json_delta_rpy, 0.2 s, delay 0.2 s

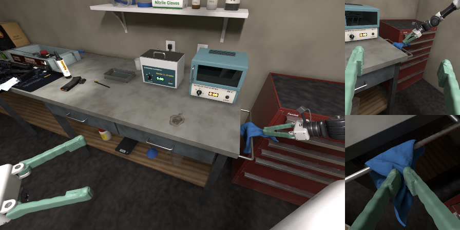R 430 -677 907, 70 33 -64, 42 -91 0, 5. L 420 81 1166, 7 -99 -7, -100 -7 -3, 124. Camera 192 -34 1459, 67 -31 -67, -42 -91 0

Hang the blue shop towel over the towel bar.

{"right": {"position": {"x": 2.3, "y": 1.8, "z": -18.2}, "grip": 0.00}}
